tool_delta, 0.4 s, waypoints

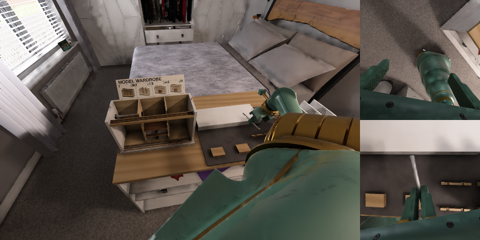R 374 523 497, -12 95 30, 92 -1 39, 7. L -439 349 -4, 0 100 0, 73 0 68, 110. Base. Head -43 46. Camera 1482, 0 72 69, 100 0 0

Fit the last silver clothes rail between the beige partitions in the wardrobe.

R580387445511499473493 L500500500 B500500500 E501500
